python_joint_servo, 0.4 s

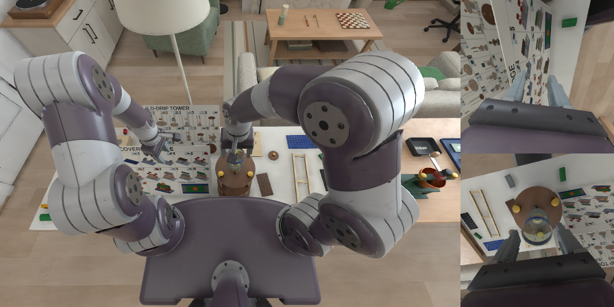R joints -35 -2 31 113 0 39 34, 306 -20 1120, 0 0 -100, -1 100 0, 73. L joints 15 7 41 110 0 23 63, 345 266 1031, -1 0 -100, -98 20 1, 44. Torso joints 829. Base. Head 0 62. Camera 6 1 1685, 47 0 -88, 0 -100 0
right.servo_j([-0.604, -0.038, 0.535, 1.968, -0.007, 0.676, 0.601])
right.gripper.move(0.073)
left.servo_j([0.265, 0.114, 0.713, 1.915, 0.006, 0.406, 1.095])
left.gripper.move(0.044)
torso.move(0.829)
base.move(0.000, 0.000, 0.000)
head.move(-0.001, 1.083)

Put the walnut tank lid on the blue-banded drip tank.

right.servo_j([-0.529, 0.025, 0.464, 1.849, -0.006, 0.805, 0.524])
left.servo_j([0.265, 0.115, 0.713, 1.914, 0.005, 0.407, 1.095])
